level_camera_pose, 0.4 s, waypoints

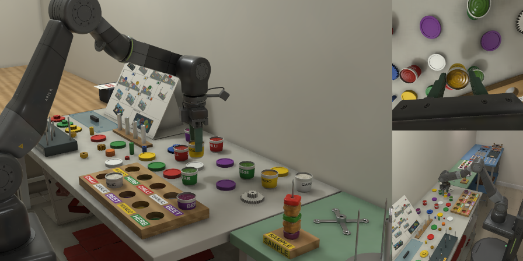R -12 529 1490, 0 100 0, 25 0 -97, 47. Base. Camera 629, -1 31 95, 100 2 0
R497632623500600500525500403047 B500500500

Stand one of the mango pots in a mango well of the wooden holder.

R461630622500600500534500406045
